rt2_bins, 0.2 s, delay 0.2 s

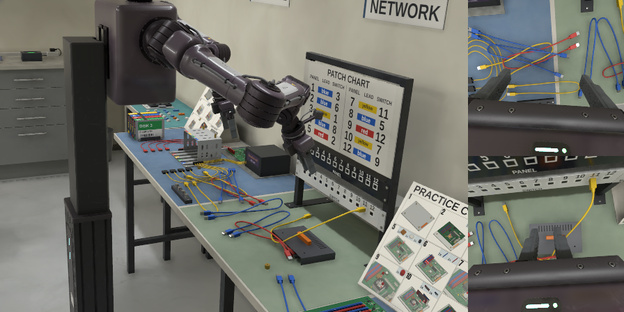R 509 -239 253, 47 -1 -88, -1 -100 0, 23. L 445 199 257, 25 -5 -97, -18 -98 0, 110. Base. Camera -388 -1567 805, 41 85 -31, 91 -42 4

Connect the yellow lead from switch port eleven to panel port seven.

0 138 147 112 127 119 135 202 128 128 128 128 128 128 0 128 128 128
